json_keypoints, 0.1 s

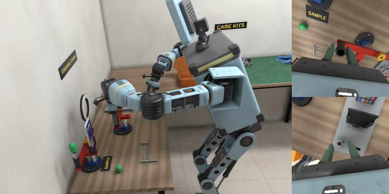R 408 -284 886, 40 22 -89, 50 -86 1, 44. L 579 139 978, 0 0 -100, 7 -100 0, 37. Base. Camera 342 1261 1703, 5 -88 -47, -100 -1 -9
{"right": {"points": [359.4, -310.6, 992.1, 391.6, -256.1, 885.2, 423.7, -311.3, 885.8]}, "left": {"points": [579.7, 139.2, 1098.5, 581.4, 110.7, 978.5, 577.5, 167.6, 978.5]}, "base": [0.0, 0.0, 0.000]}

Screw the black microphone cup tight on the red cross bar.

{"right": {"points": [359.2, -310.4, 992.2, 391.4, -255.8, 885.4, 423.5, -311.0, 885.9]}, "left": {"points": [579.7, 139.3, 1098.5, 593.9, 114.6, 978.5, 565.0, 163.7, 978.5]}, "base": [0.1, -0.1, 0.000]}
